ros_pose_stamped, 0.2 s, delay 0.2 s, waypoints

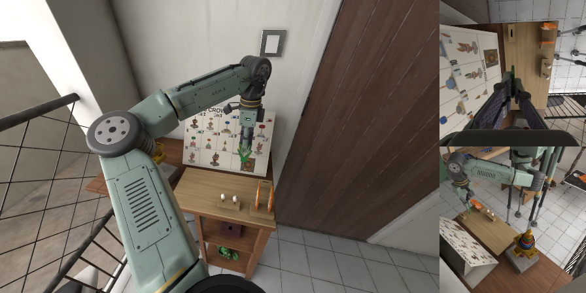R 708 -50 226, 0 -1 -100, -98 17 0, 4. Camera 242 7 568, 79 7 -61, 8 -100 0
pose: {position: {x: 0.7076, y: -0.0498, z: 0.2263}, orientation: {x: 0.643, y: -0.766, z: 0.003, w: 0.002}}
gripper: {position: 0.0040}

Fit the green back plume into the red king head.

pose: {position: {x: 0.7212, y: 0.0506, z: 0.2574}, orientation: {x: 0.626, y: -0.780, z: 0.001, w: 0.000}}
gripper: {position: 0.0001}
